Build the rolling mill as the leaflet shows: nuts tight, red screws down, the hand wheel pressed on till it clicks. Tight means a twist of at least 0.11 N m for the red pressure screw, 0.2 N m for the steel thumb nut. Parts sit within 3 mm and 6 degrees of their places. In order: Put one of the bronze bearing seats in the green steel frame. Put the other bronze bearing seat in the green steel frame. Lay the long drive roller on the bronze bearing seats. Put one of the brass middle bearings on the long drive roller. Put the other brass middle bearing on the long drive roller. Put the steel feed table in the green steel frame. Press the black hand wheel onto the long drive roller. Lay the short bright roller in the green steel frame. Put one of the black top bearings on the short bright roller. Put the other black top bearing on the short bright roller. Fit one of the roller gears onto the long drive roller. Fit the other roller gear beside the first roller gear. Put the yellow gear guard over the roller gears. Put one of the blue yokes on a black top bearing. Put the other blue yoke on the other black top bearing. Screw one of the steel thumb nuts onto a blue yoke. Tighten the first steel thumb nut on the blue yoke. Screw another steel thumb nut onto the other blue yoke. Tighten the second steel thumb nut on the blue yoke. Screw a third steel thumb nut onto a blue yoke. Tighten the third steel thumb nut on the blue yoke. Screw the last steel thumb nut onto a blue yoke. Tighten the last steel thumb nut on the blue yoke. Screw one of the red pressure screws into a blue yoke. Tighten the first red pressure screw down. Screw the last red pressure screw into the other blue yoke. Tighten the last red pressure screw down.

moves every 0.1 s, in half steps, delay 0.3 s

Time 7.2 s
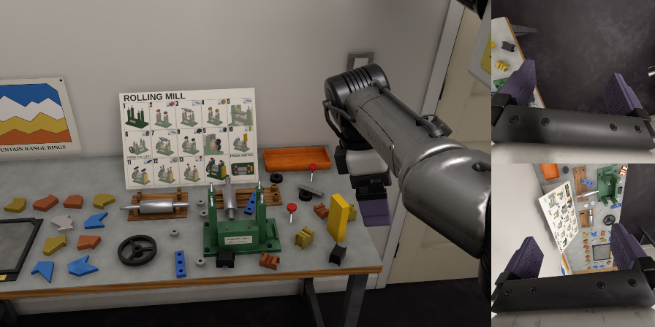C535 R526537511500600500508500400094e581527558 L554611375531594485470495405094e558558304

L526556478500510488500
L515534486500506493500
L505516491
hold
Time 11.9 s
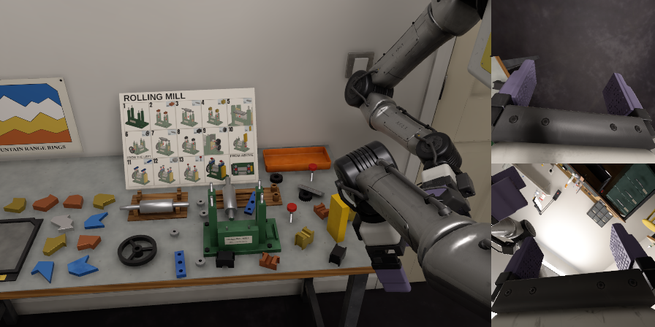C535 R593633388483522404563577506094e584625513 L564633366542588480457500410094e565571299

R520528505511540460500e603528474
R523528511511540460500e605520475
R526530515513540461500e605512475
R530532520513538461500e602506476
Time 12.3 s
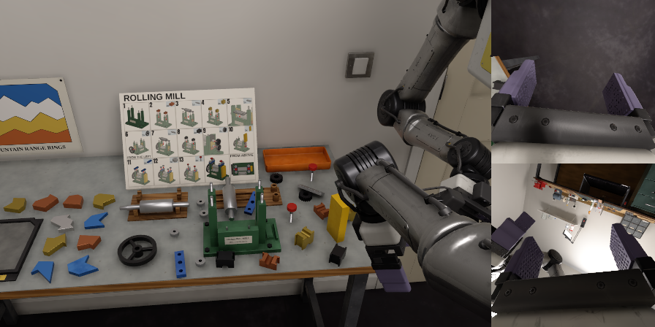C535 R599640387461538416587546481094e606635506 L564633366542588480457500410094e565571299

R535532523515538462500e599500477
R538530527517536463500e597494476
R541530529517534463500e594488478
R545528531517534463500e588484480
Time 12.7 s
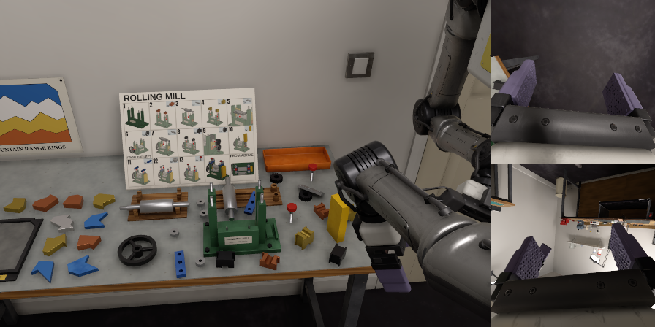C535 R605647390453559434588522458094e629638501 L564633366542588480457500410094e565570299

R548526533517532466500e584480479
R551524532519528467500e578476481
R551520532518526469500e574474480
R551516532517526471500e568472482
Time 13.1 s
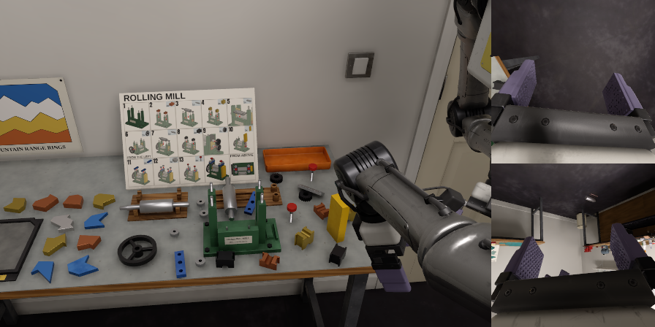C535 R614653397458578455578505437094e649636496 L564633366542588480457500410094e565571299

R551514532519524472500e561470482
R550510529518522473500e556470484
R547508527517520475500e550472485
R545504526516518477500e546472485
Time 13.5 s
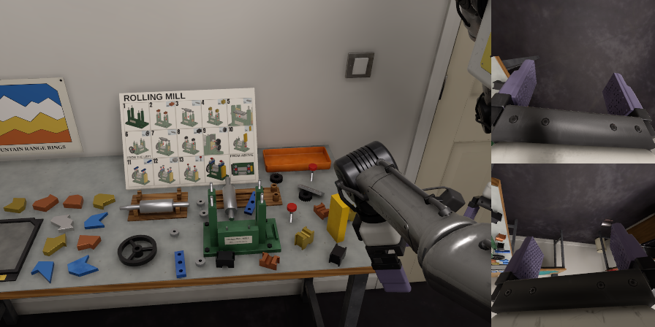C535 R624657403469591471566498424094e666630492 L564633366542588480457500410094e565571299

R543502522514514480500e539474488
R539502520513512482500e534476490
R534500517511512485500e529478489
R529500514510510487500e526482492
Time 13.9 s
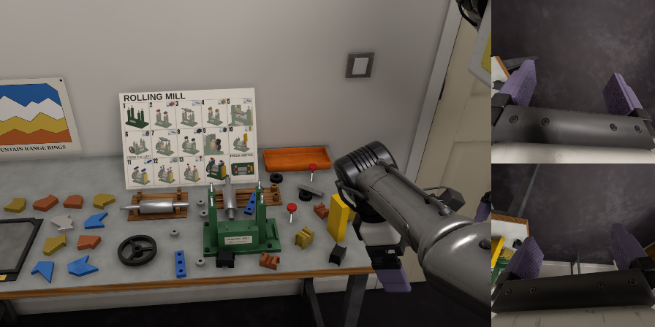C535 R635659410484598487552497415094e677623489 L564633366542588480457500410094e565570299

R524500514509506489500
R517498510507504492500
R512498507505504496500
R507500504502502497500
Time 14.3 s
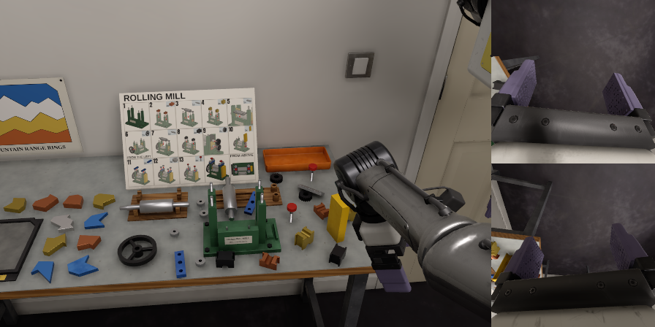C535 R643659414495600496544499410094e684619487 L564633366542588480457500410094e565571299

hold
hold
hold
B503500495
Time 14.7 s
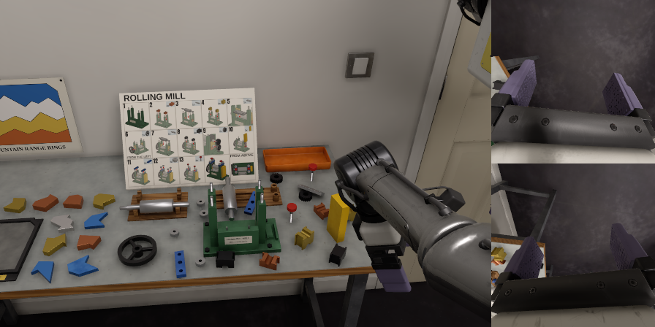C535 R646659416500600500542500409094e686617487 L564633366542588480457500410094e565571299

B508500487
B514500477
B519500468
B524501459
B530502451
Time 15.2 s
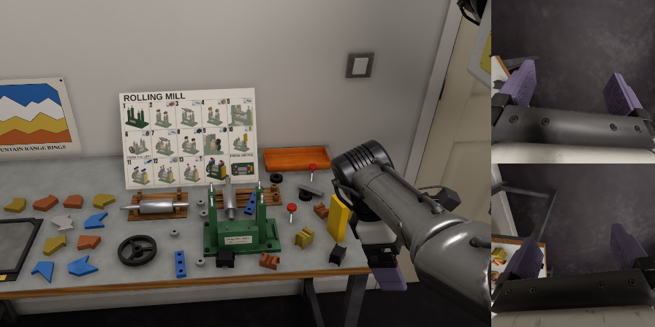C535 R644659415500600500540500409094e686617486 L562633367542588479455500410094e561571300

B535504444
R497500501 B539506438
B543508433
B546511428
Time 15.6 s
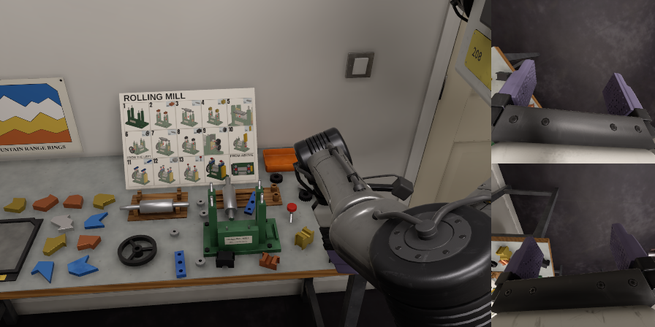C535 R633659413500600500529500404094e683617479 L546633375539588474445500417094e537571309

B548514423
B549517421
B549521420
B547524421
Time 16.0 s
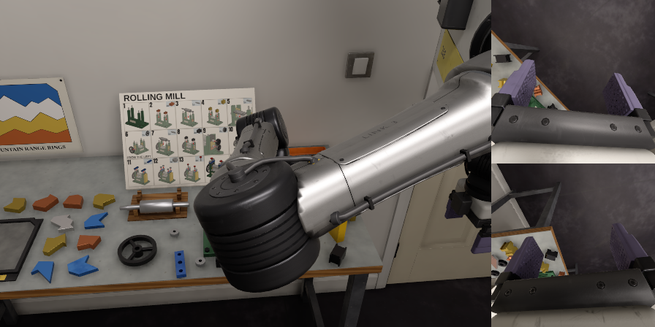C535 R616659411500600500512500401094e675617464 L523633389534588468431500427094e498571328

B545526422
B542528423
B538529427
B533529432
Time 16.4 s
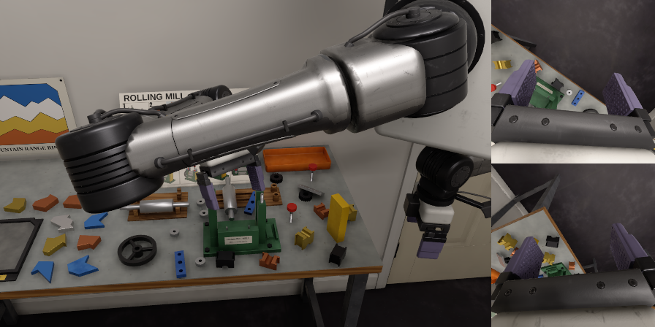C535 R588659407500600500484500401094e661617444 L493633411524588459414500449094e456571356

B529528437
B525526443
B520523450
B515519458
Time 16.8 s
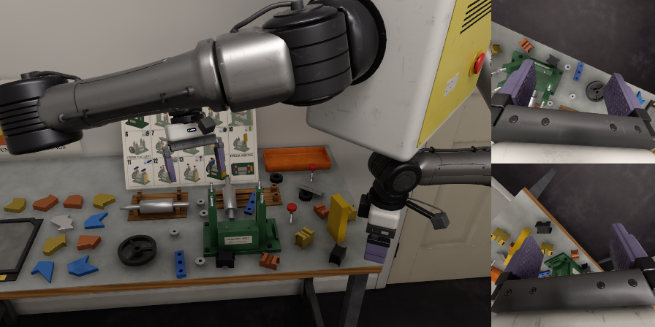C535 R565659405500600500463500407094e644617424 L473633430514588455405500469094e425571384

B511516467
B508512476
B505508485
B502503494
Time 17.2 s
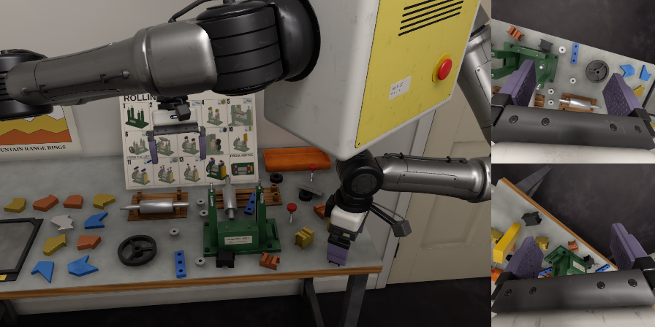C535 R551659404500600500450500414094e631617410 L464633442508588454401500483094e408571405

hold
hold
hold
hold
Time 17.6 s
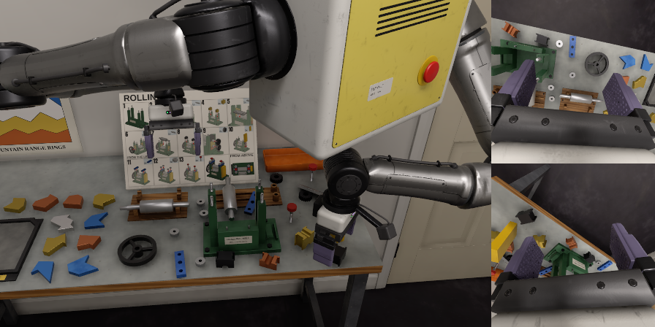C535 R545659403500600500444500417094e627617406 L460633447504588453401500490094e404571412

hold
hold
R495504504502486504460
R490508510504470509460
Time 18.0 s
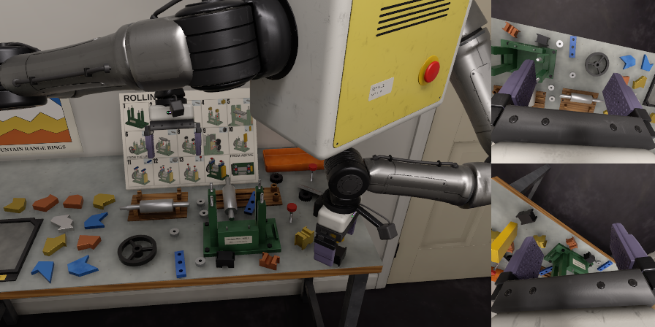C535 R545659403500600500444500417094e627617406 L460633447505588453401500490094e404571412

R485514517506452513460
R482516519510438515500
R478518522514432515500
R477520524519430516460
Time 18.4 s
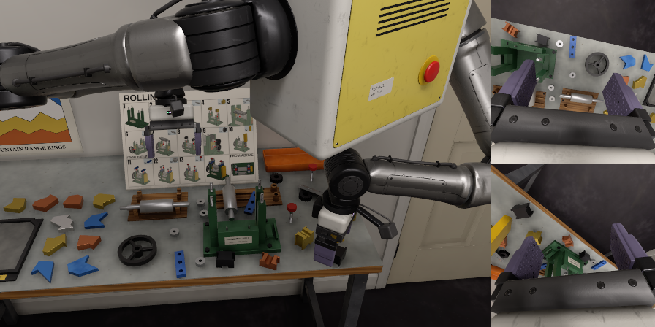C535 R544660404496600501454499411094e627619409 L460633447505588453401500490094e404571412

R477518524520430517465e488536588
R480518523521432515500
R480518523523434511500
R478518522526434511500
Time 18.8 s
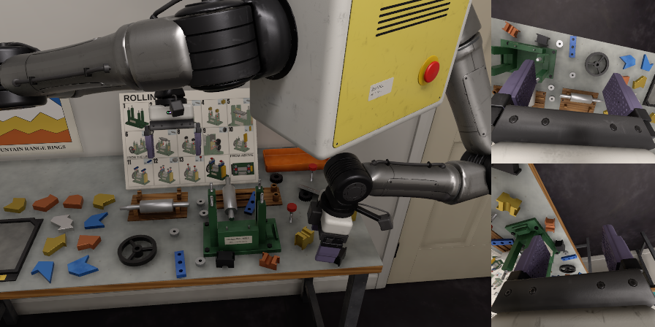C535 R540663408485599506496506400074e626627425 L460633447504588453401500490094e404571412

R477518524529434510500
R477518524532434509500
R478516522533436510500
R478516522536438509500e469510572
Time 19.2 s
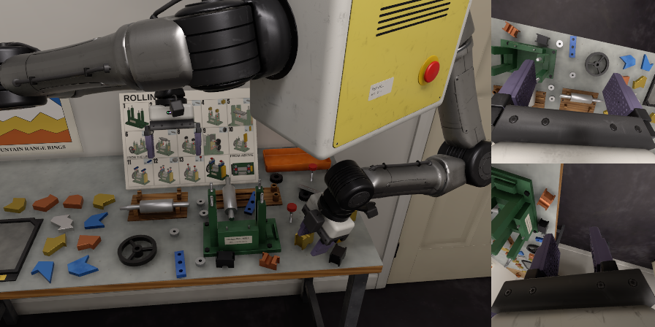C535 R535667414469594512549527418043e622633443 L460633447504588453401500490094e404571412

R480518523540440507500
R477518524541440505500
R478518522544442505500
R480516523545444506500
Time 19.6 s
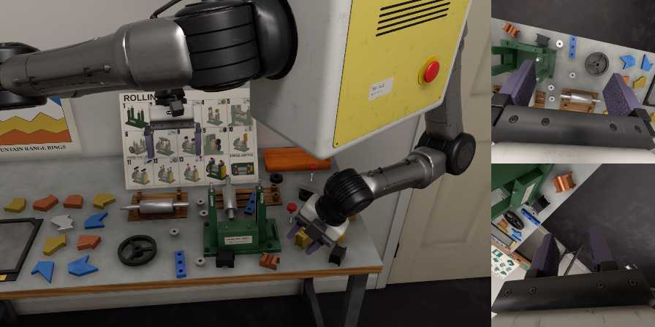C535 R530671418456588517576546454043e616636459 L460633447504588453401500490094e404571412

R480516523547444502500
R480516523550446501500
R478516522552450502500e457498547
R478516522553452501500
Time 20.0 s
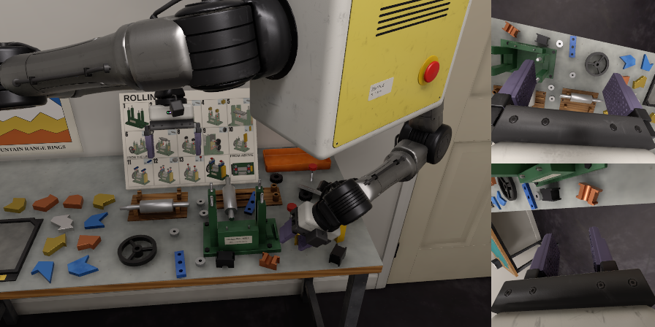C535 R525675423444579522582556509043e609637471 L460633447504588453401500490094e404571412

R478514522556452500500
R479516520556454500500
R481524521554460499500
R482530519551464500500
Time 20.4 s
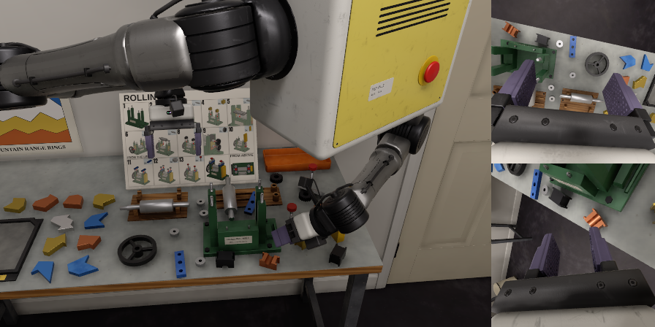C535 R520679429431568527565539565043e600637481 L460633447504588453401500490094e404571412

R489534512532478500500
R497534505
R501522498501500498500
hold
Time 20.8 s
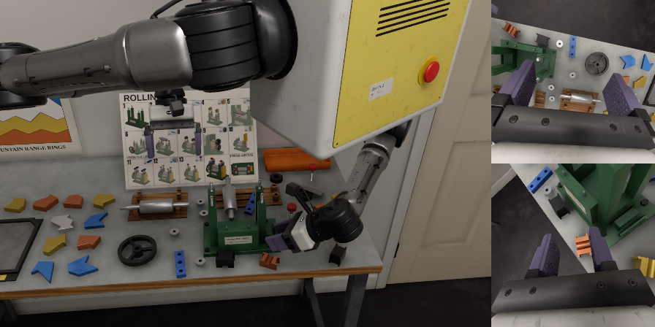C535 R516684433422556530539505592043e592636487 L460633447504588453401500490094e404571412

R500500500
hold
hold
hold
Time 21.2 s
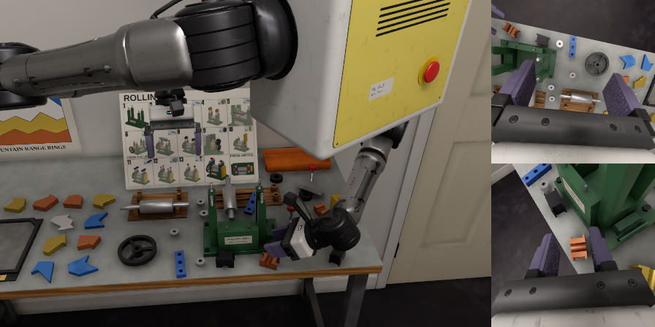C535 R515689434422554530536500593043e591636486 L460633447505588453401500490094e404571412

R500514500
R499530502e489502496
R500540500
R500542500
R502538501
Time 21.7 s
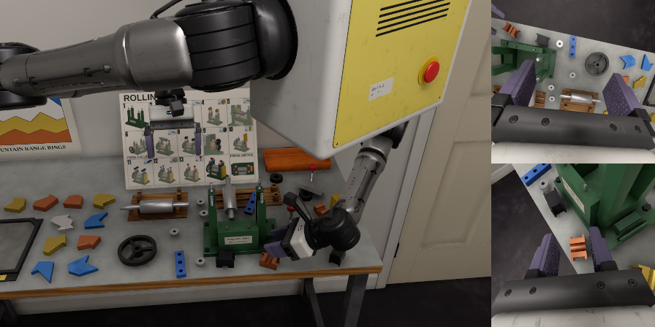C535 R515690434422555530536500593043e591636485 L460633447505588453401500490094e404571412

R500530500
R500518500
hold
hold
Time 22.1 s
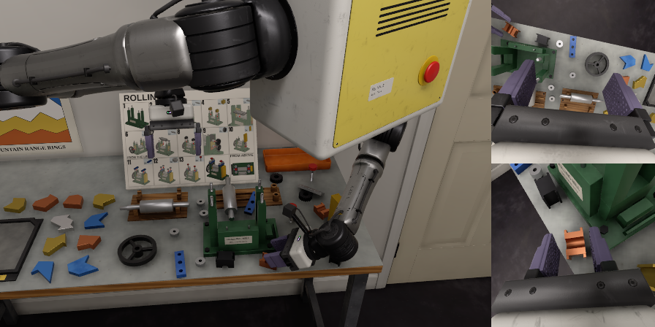C535 R515698434422555530536500593043e589637483 L460633447505588453401500490094e404571412

hold
R500500500500500500460
R499500502500500500460
R500500500500500500460
hold
R500500500500500500460
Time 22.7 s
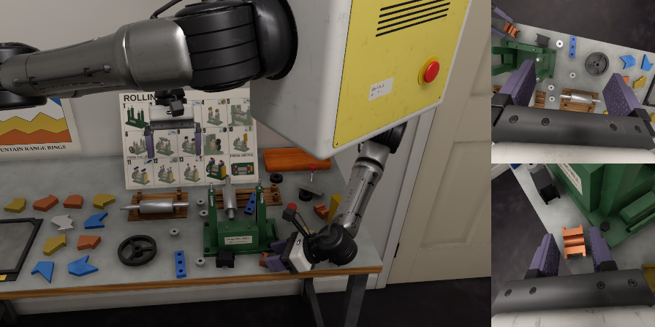C535 R515701434422555530536500593043e588637482 L460633447505588453401500490094e404571412

R500500500500500500467
hold
hold
hold
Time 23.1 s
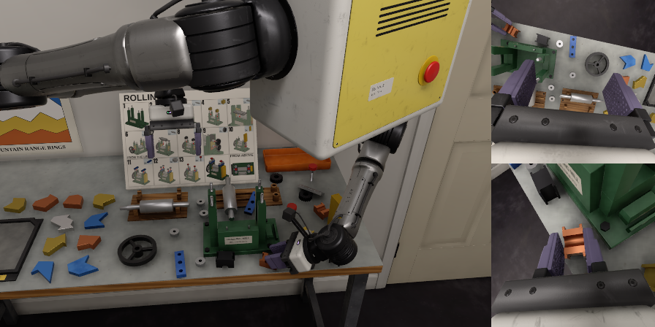C535 R515701434422555530536500593029e588637482 L460633447505588453401500490094e404571412

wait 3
R500482500
R500462500
R499438502
R498416499e506490529
R500396500e505488531
R497384501e507488527
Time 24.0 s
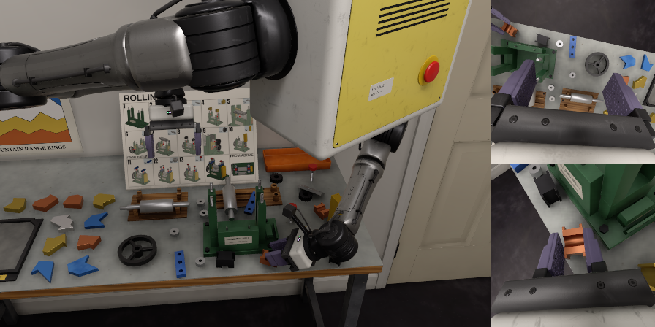C535 R515697434422555530536500593029e589637483 L460633447505588453401500490094e404571412

R498380503500502500500e505492519
R497382505498508499500e499498506
R491396520493528492500
R486416536489550487500
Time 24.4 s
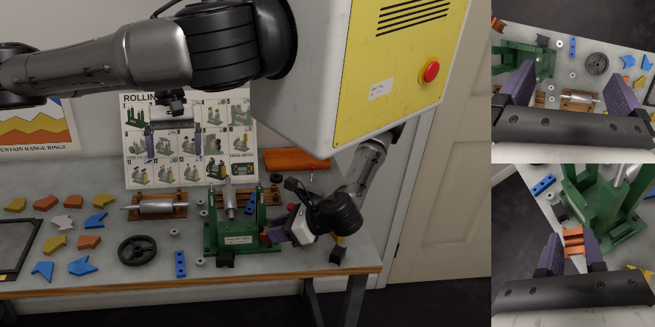C535 R515678434422555530536500593029e591634490 L460633447505588453401500490094e404570412

R484446544489564487500e510530407
R485474549493572489500e532532366
R490492550501576494500e528526348
R489498551510576499500e510514344
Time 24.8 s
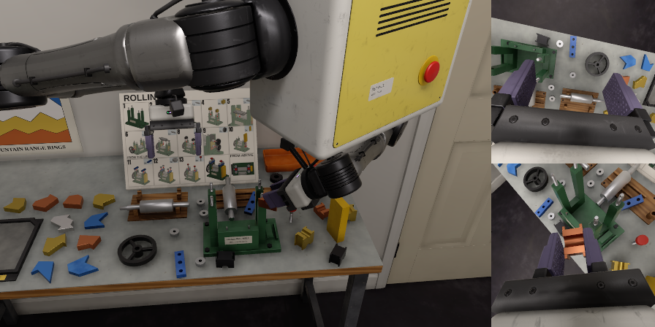C535 R514652438433562542554502584029e590636486 L460633447505588453401500490094e404571412

R487502550517574503500e493502348
R490510545521568508500e481490362
R495536529518546506500e490486394
R497562512510522503500e502486429
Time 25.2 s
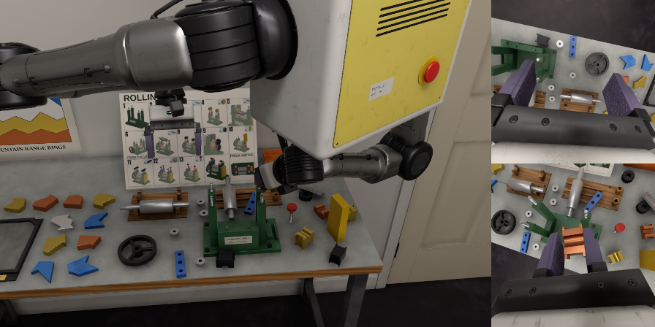C535 R511649450468565569590499543029e595641456 L460633447505588453401500490094e404571412

R501560503e507492465
R501546498
R501524498500500500500
R501508498
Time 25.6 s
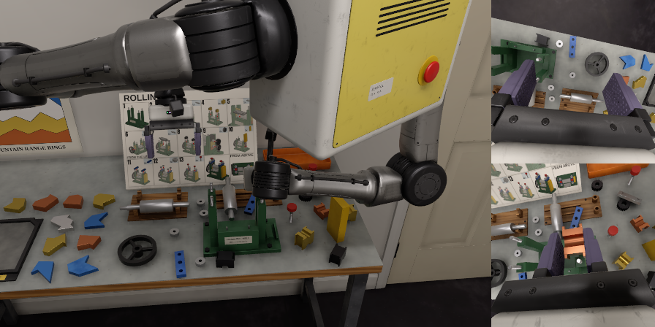C535 R509656457493555583600500509029e593639433 L460633447505588453401500490094e404571412

hold
hold
R500508500
R499514502501500498500
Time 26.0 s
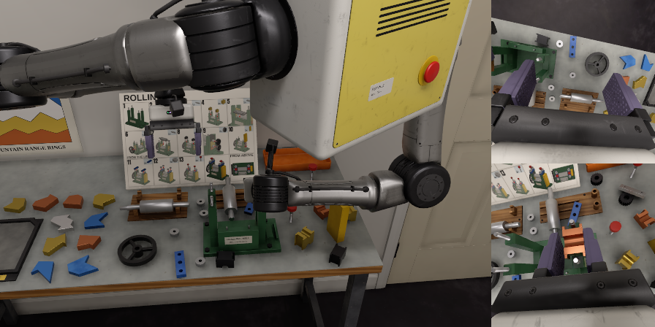C535 R509662457493555583600500508029e593639432 L460633447505588453401500490094e404571412

R501520503
R499526502
R500538500
R500548500
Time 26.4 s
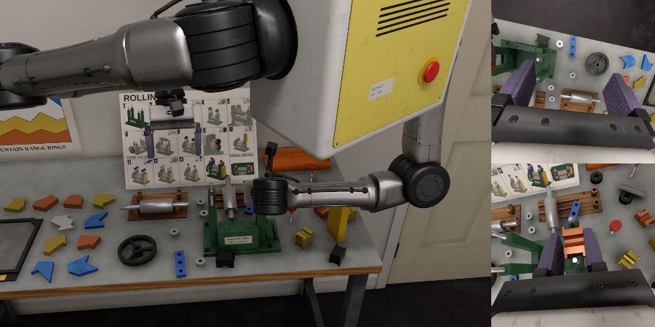C535 R509664457494555584600499508029e593639432 L460633447505588453401500490094e404571412

R500554500
R500556500
R501554498
R501550498
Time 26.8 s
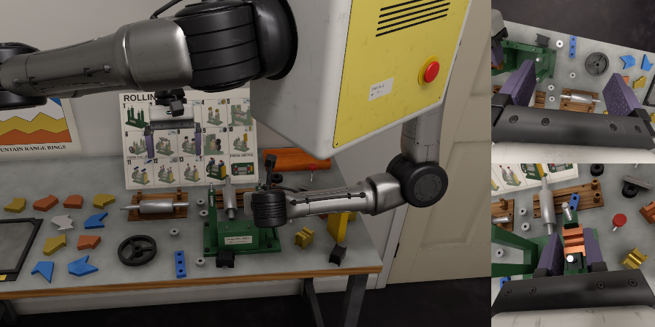C535 R509674457494554584600499508029e593639433 L460633447505588453401500490094e404571412

R500538500
R500524500
R500510500
R500502500
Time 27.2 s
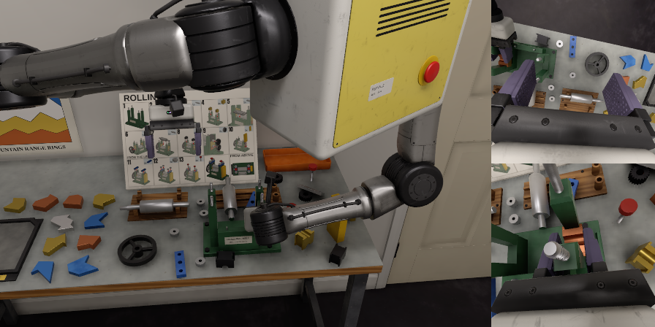C535 R509685457494554584600499508029e590639433 L460633447505588453401500490094e404571412

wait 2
R501502498500500500514
R501502498500500500505
hold
R501502498501500498500
hold
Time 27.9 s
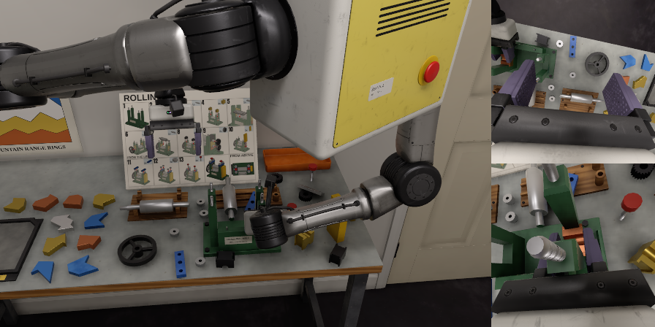C535 R509687457493555583600500508029e590639434 L460633447505588453401500490094e404571412

hold
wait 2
R502492485 L487508499507500500500
R503480467 L468520500518500501500
R503464446 L444534497530500504500
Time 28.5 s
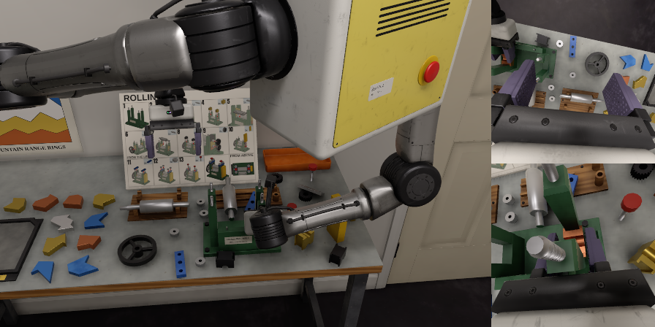C535 R509687457493555584600500508033e590639434 L460633447505588453401500490094e404571412

R503446439 L425546498539500504500
R502416457 L418550498544500505500
R505394484498500499500 L419546499544500505500
R522398518485496494500e534496501 L439534502535500504500
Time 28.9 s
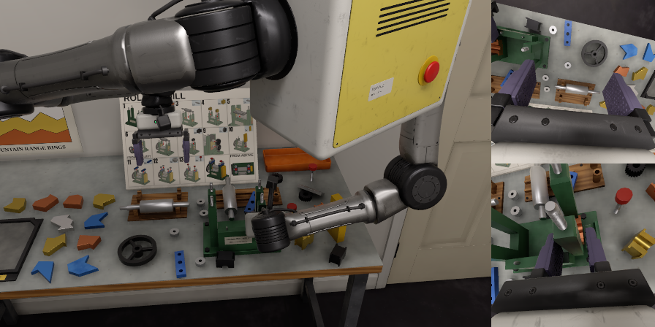C535 R510681449493555583600500508034e591638430 L451639447503595469401500490094e401570403

R542414543470492487500e551492495 L458524501524500502500
R566450569457488482500e565488492 L480512502513500501500
R581486579447484481500e568492514
R587508585442480480500 L501500503
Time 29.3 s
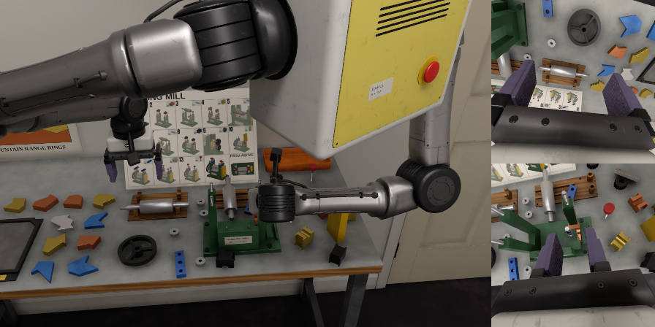C535 R513660448493562578599497510034e596637425 L436648447501600496401500490094e400570384

R586522583443480483500
R582542571447480488500
R579562560452482491500
R574582548460486493500
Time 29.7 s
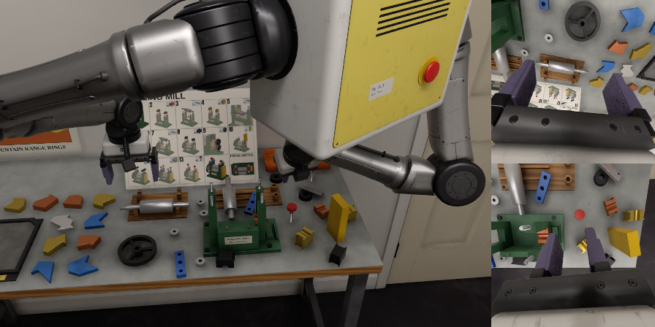C535 R529657463496586551597491524034e610635429 L434648447500600500401500490094e400570380

R564594537465488496500
R555594529471490497500
R544584523479492497500
R523564511488494500500
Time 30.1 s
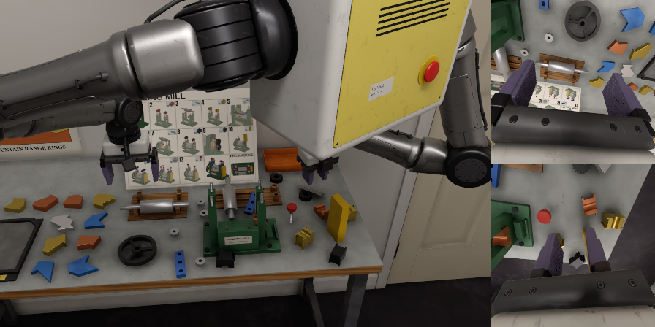C535 R548673477499599513591495541034e624633443 L434649447500600500401500490094e400570380

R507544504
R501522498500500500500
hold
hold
